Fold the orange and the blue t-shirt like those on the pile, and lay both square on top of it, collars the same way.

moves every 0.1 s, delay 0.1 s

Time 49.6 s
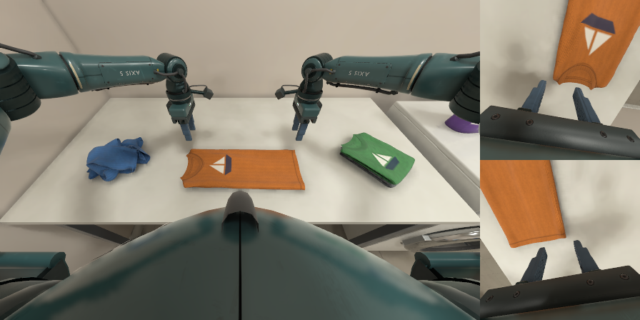C552 R550597360500600492502508600050e594526307 L456600358500600492497492400050e409526306 E500552

R480500504501517499503 L510500479502517499500
R481500503501517499500 L512500479502517499500e496494497
R481500502502517499500 L512500479501516500503
R481499502502517499500 L513500480501517500500
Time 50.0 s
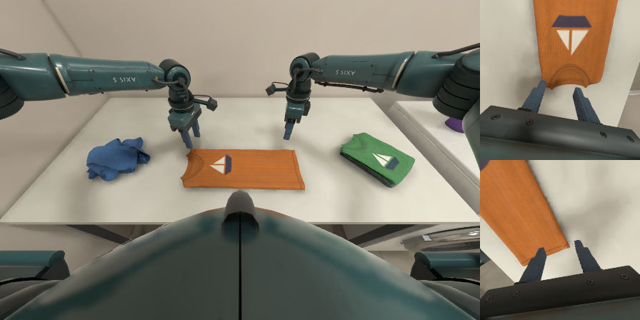C552 R541597362500600494527506596053e589526309 L461600348500600494473495404050e406524304 E500552

R481500502502517500500 L513501481501517499500
R481500502502517500500 L514501482501517499500
R482500501502516499500 L514500483502516499500
R481500501502516499500 L515500484502517499500
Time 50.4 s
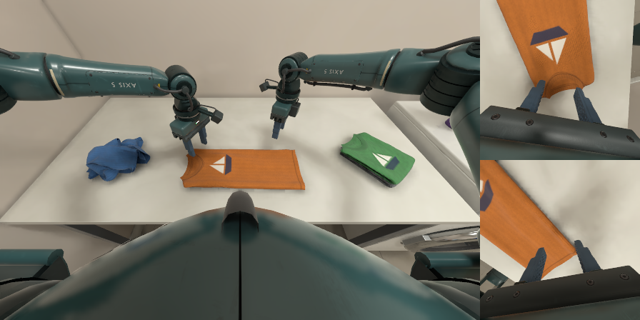C552 R534597362499600496548504588053e584526311 L466600341499600496452496412053e405523303 E500552

R482500500502517499503 L515500485501517499500
R482500500502517499500 L516500485501517500500
R483500500501517499500 L516500487501516500500
R483501500500516500500 L516501488502516500500
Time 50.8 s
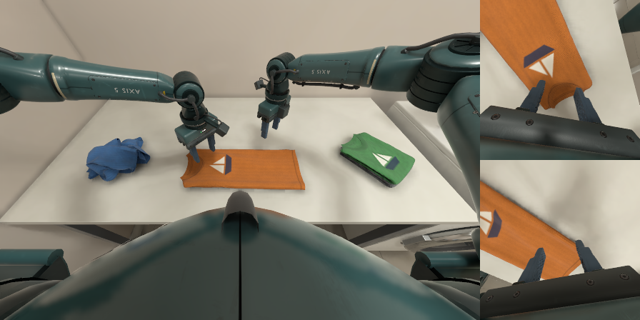C552 R525597362500600499570500572056e579525313 L473600334500600499430499429053e407523304 E500552

R483502499499516500500 L517503488502516500500
R483504499498516499500 L518504489502516501500e513497506
R484506498498515499500 L519506489501516501500
R484508497498515499500 L520508490501515501500
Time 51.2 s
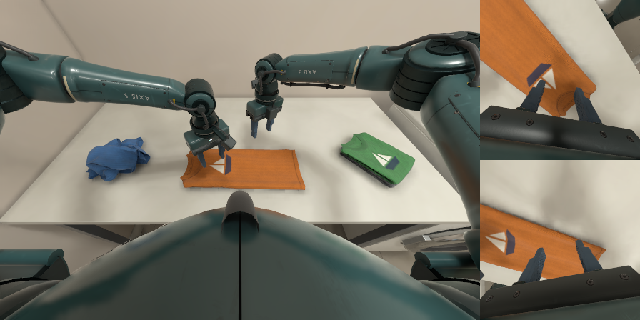C552 R519598362500600499583501555056e572526314 L479600329499600502417501445053e412522307 E500552

R484510497498516499500 L521510490502515500500
R484511497499515499500 L521510491502515500500
R485511496499515500500 L522512491502516501500
R485512495498515500500e486504501 L523513492502516501500
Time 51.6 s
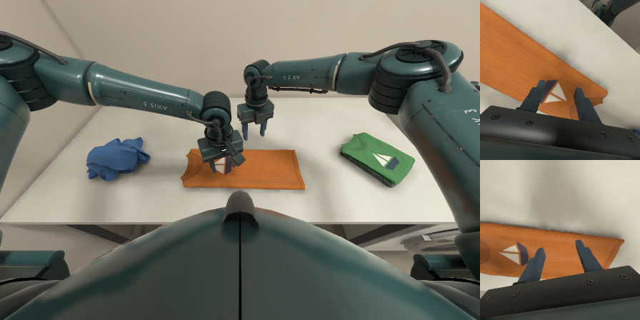C552 R511602361501600495595500532056e565528316 L489604325499600505405501468053e419524310 E500552

R485514495498516499500 L524513493502516500500
R485514495498516499500 L523514494502515500500
R487513495499514499500 L522513495502514501500
R492508497499509500500 L515508497501509501500
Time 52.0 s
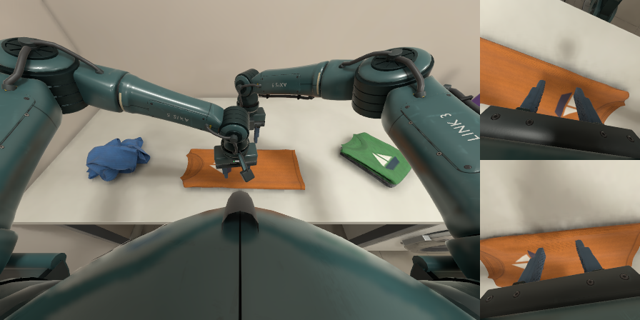C552 R505607358500600492600500509056e559531316 L499610322500600508400500491053e429527313 E500552

L506503499
hold
L500500500500500499500
hold
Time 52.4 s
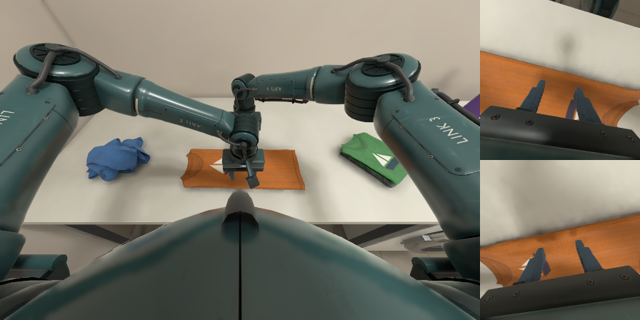C552 R503610358500600491600500501056e557532316 L503612321499600509400500499053e433529314 E500552

hold
R500507500 L499507499
R499515501 L499514499
R499518501 L500517499
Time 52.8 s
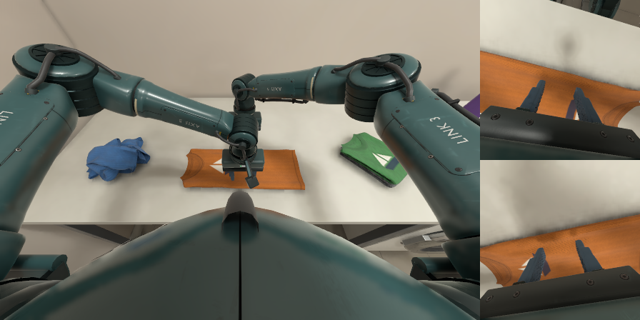C552 R503610358500600491600501501056e557533316 L503613321500600509400500499053e433529314 E500552

R499516501 L500515500
R499514501 L500514500
R499512500 L500512500
R500510500 L500510499
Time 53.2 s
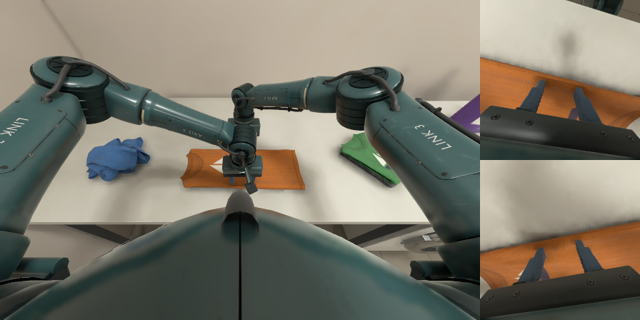C552 R502617358500600491600500502056e555537316 L503619320500600509400500499053e434533314 E500552

R500509500500500500497 L500508500
R500507500 L500507500e504500501
R500506500e500503499 L500506500e503500500
L500504500
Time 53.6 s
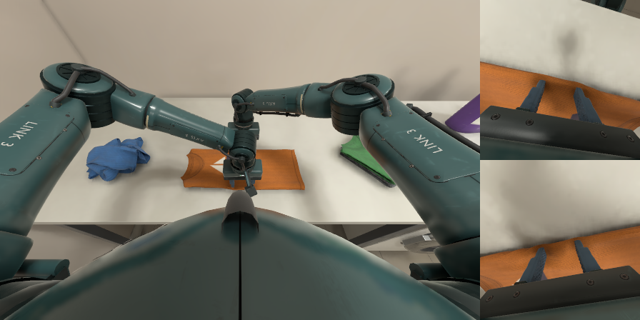C552 R502621358500600491600500502053e554540316 L503623320500600509400500499053e435535314 E500552

hold
hold
R500501500500500500503
R500501500500500500496 L499503500500500501495
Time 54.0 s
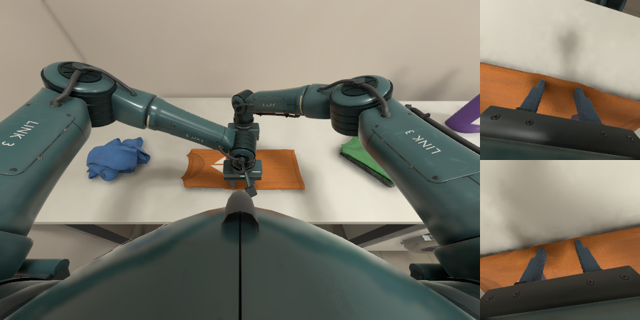C552 R502622358500600491600500502053e554540316 L503624321500600509400500499053e435535314 E500552

hold
hold
hold
R500501501500500500494 L499503500500500500495
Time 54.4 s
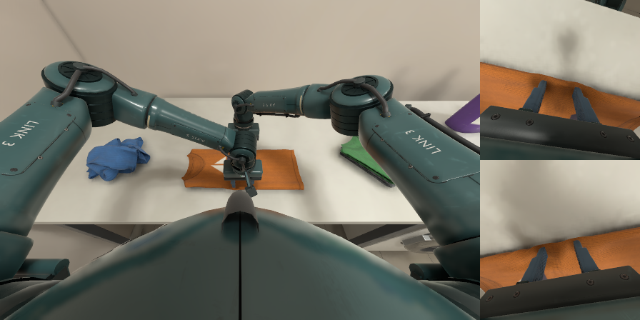C552 R502622358500600491600500502049e554540316 L503624321500600509400500499048e435535314 E500552

hold
hold
hold
R500501500500500500495 L499503500499500500494
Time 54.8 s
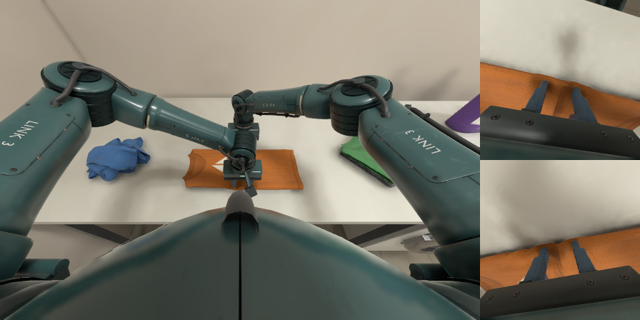C552 R502622358500600491600500502043e554540316 L503624321500600509400500499044e435535314 E500552

hold
hold
hold
R500501500500500500495 L500503500500500501495
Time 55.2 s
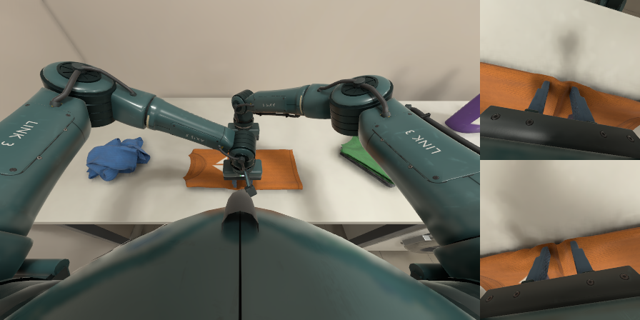C552 R502622358500600491600501502038e554540316 L503624321500600508400501499038e435535314 E500552

hold
hold
hold
R500501501500500500495 L499503500500500500495
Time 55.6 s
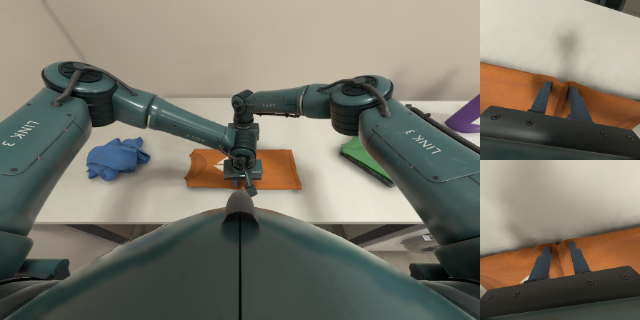C552 R502622358500600491600501502034e554540316 L503624321500600508400500499033e435535314 E500552

hold
hold
hold
R500501500500500500495 L499503500500500500495
hold
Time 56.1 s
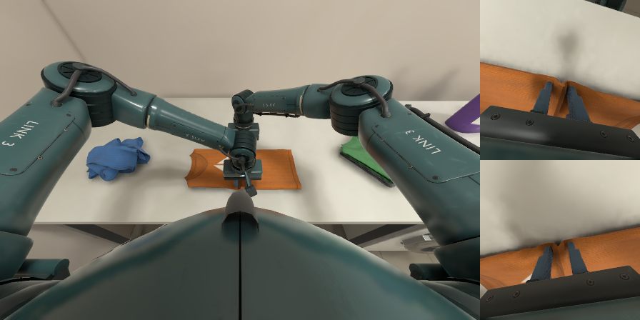C552 R502622358500600491600501502029e554540316 L503624321500600509400500499028e435535314 E500552

hold
hold
R500501501500500500494 L499503500500500501494
hold
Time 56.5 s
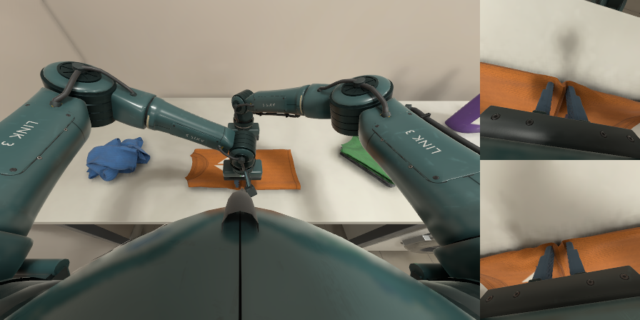C552 R502622358500600491600501502020e554540316 L503624321500600509400500499020e435535314 E500552

hold
hold
R500501500500500500495 L499503500500500500495
hold
hold
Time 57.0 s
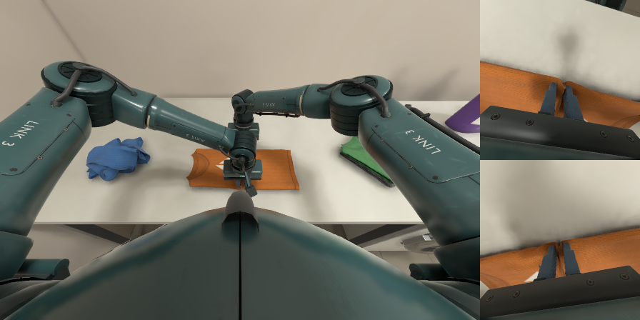C552 R502621358500600491600501502014e554540316 L503624321500600509400500499014e435535314 E500552

R500502500500500499496 L499503500500500500495
hold
hold
L500503500499500501500
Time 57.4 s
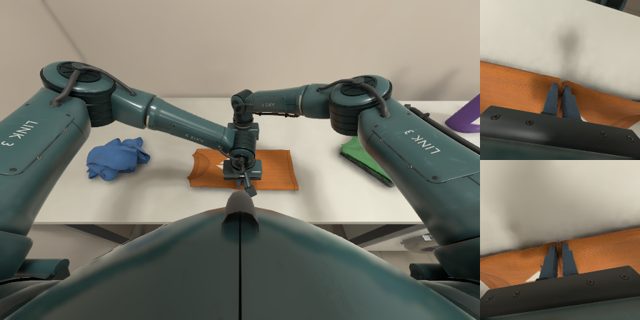C552 R502621358500600491600500501010e553540316 L503624321501600509400501499009e435535314 E500552

R501502500500500500497 L499503500499500501497
hold
L499503499
hold
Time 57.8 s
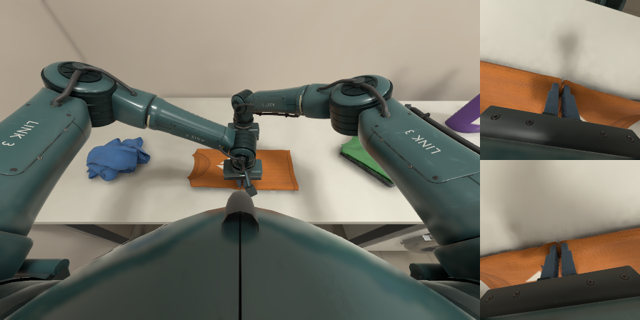C552 R502621358500600491600500501007e554540316 L503624321500600508400500499007e435535314 E500552

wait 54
R500498501500499500500 L499499500500499500500
R500493501 L499496499
R500490501 L500492499
R500489500 L500489500
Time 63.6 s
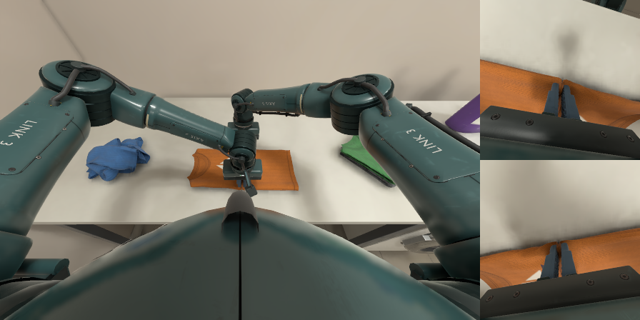C552 R502620358500600491600500502007e554539316 L503623320500600509400500498007e435534314 E500552

R500488500 L500488500
R500488500 L500488499
R500487501 L500487500
R500486500 L500486500
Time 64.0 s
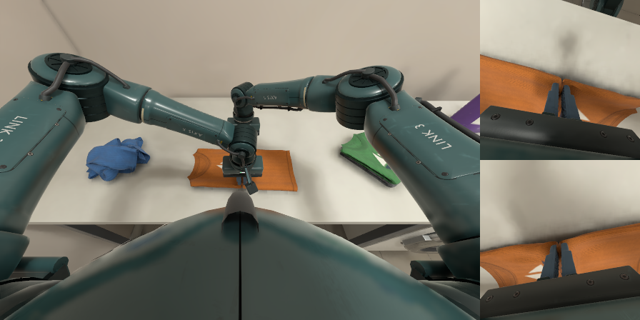C552 R502615358500600491600500502007e555536316 L503618320500600509400500498007e434532314 E500552

R500485500 L500485500
R500483500 L500484500
R500481501 L500482500
R500479501 L500479500
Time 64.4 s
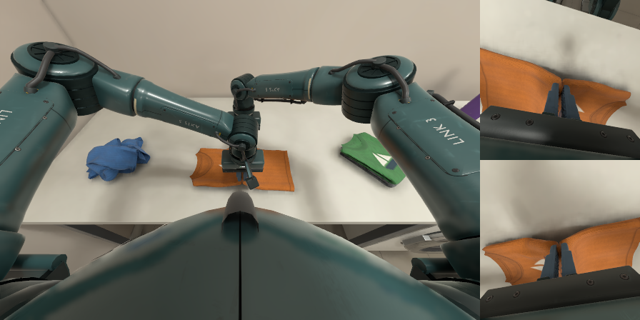C552 R502609358500600491600500502007e556532316 L503611320500600509400500498007e433528314 E500552

R501478501 L500477500
R501477501500501500500 L500476500500501500500
R501475501 L499476501
R500475501500501500500 L499476501
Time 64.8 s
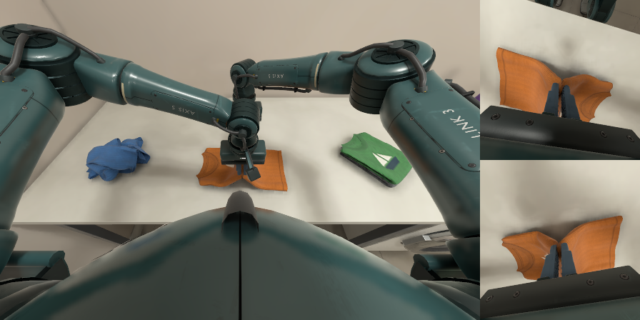C552 R503599359500600491600500502007e558527316 L503602320500600509400500499007e431523313 E500552

R500475502 L499476501499501500500
R500476502500501500500 L500476501
R501477502 L500476502500502500500
R501478502500502500500 L499478501
